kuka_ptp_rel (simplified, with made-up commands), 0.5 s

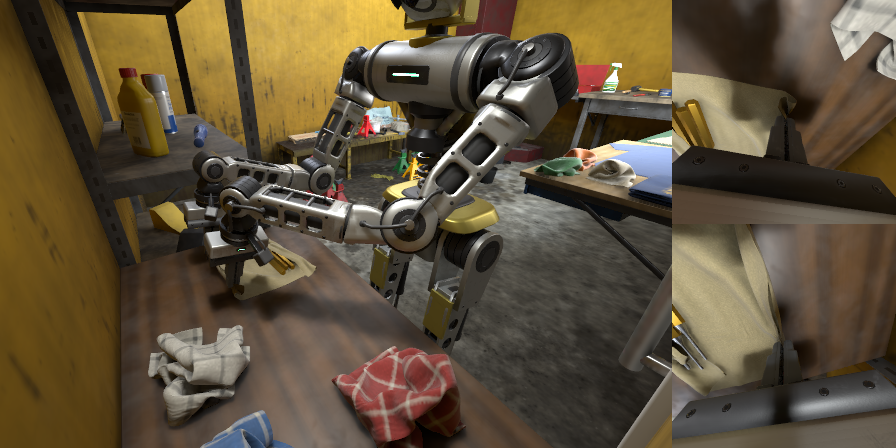R joints 26 4 -7 85 3 -101 94, 507 -221 857, 17 -5 -98, 99 3 17, 2. L joints 43 -3 -50 67 32 -82 -41, 498 -66 857, 17 -24 -95, 99 4 17, 2. Torso joints 485. Base. Camera 590 516 1269, -46 -76 -46, -85 52 -2

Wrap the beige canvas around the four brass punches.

R: PTP_REL {A1 1.76, A2 -0.31, A3 -0.02, A4 -4.71, A5 0.00, A6 1.14, A7 -0.27}
R: GRIP(5.4)
L: PTP_REL {A1 1.08, A2 -1.25, A3 1.02, A4 -5.16, A5 1.83, A6 1.41, A7 -2.20}
L: GRIP(5.2)
